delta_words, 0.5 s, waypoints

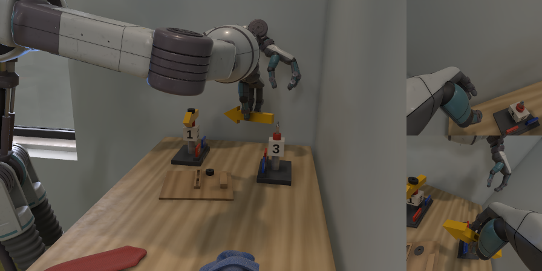R 159 301 1262, -1 100 0, 52 1 85, 19, tips 21 37 152, 34 77 154, 8 77 154. L 317 240 1513, -8 93 -36, -98 0 21, 41, tips 21 -28 153, 30 -88 154, 6 -89 155. Base. Camera 549, 0 29 96, 100 0 0

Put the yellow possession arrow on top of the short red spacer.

R right 55 up 17 away 34 cw 40 tipright 1 close 14t502514496i499493498m500493497 L right 0 open 1t500500500 B500500500
